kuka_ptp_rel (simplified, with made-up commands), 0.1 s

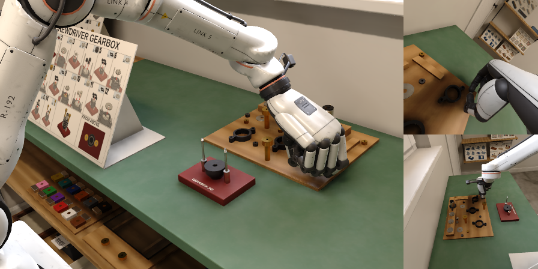R joints 8 30 93 -63 68 85, 661 -213 17, 0 -1 -100, 7 -100 1, 0, tips 24 52 155, 26 78 157, 9 62 97, -14 58 87, -30 57 79. Torso joints 391. Base. Camera -20 -633 566, 58 65 -49, 71 -70 -8

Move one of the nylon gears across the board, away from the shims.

PTP_REL {A1 0.00, A2 0.11, A3 0.12, A4 -0.04, A5 -0.20, A6 0.26}
